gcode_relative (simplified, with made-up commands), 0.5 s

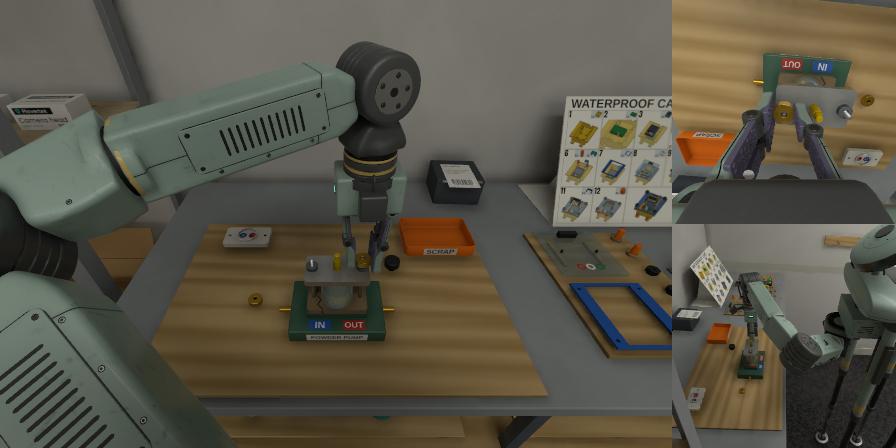R 586 -41 1018, -1 0 -100, -7 100 0, 22. Base. Head 0 39. Camera 241 0 1357, 78 0 -63, 0 -100 0

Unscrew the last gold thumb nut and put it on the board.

G91 G1 X-1.0 Y-1.0 Z0.2 A0.1 B0.0 C61.7 S32.4
